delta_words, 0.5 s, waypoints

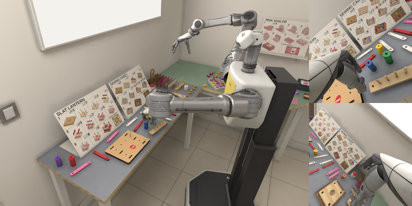R 220 503 1584, 0 100 0, -99 0 16, 104, tips 9 -10 133, 25 112 135, 7 113 135, -11 113 131. L -19 831 1095, -2 100 1, 86 2 -51, 6, tips 17 -34 122, 19 -67 123, 7 -47 80, -11 -43 71. Base. Camera 1720, 1 52 85, 100 -2 0

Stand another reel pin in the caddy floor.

R right 0 tipaway 0 L right 34 down 13 away 15 tipnear 1 tipright 1 close 1t500501500i501501500m500500500r500500500 B500500500
